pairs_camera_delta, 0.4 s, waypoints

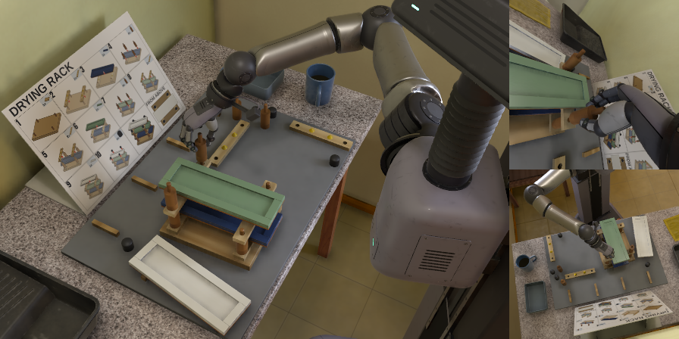R -120 -56 1218, -3 66 75, -93 25 -26, 18, tips 13 23 104, 20 54 105, 5 53 105, -9 36 47. Base. Camera 1055, 1 -66 -75

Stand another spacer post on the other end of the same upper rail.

position x=-1 y=+10 z=+12 rotation rx=+0.4 ry=+0.0 rz=+0.0 grip=-15 thumb thumb_x=+2 thumb_y=+23 thumb_z=-8 index index_x=-2 index_y=-11 index_z=-4 middle middle_x=-1 middle_y=-12 middle_z=-6 ring ring_x=+0 ring_y=+0 ring_z=+0
